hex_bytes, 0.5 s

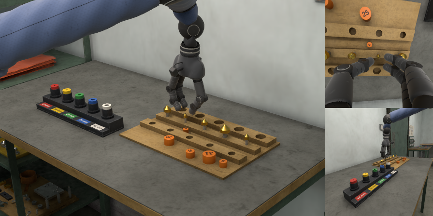R 48 671 1574, -7 99 8, -71 -10 70, 25, tips 0 -24 176, 15 23 178, -15 23 178. Camera 751, -2 39 92, 100 4 0

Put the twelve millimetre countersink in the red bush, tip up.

7FD7DC8FF800800800EBB8008487FF8007B98008007BB800
